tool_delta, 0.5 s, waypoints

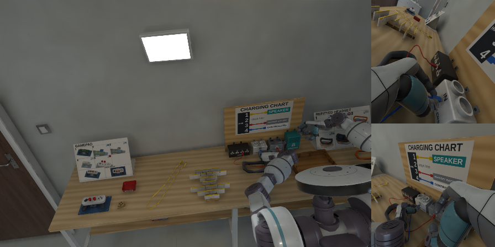R 679 1153 1346, -53 82 -20, -48 -10 87, 12, tips 24 35 133, 26 81 136, 9 54 92. L 431 1336 1431, -13 47 87, 97 -13 21, 0, tips 20 -44 153, 25 -70 155, 8 -56 79. Base. Camera 2186, -7 57 82, 99 12 0

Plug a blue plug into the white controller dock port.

R500500500500500500501t500500500i500500500m500500500 L503502507500500496500t505481494i503521491m500500500 B500500500
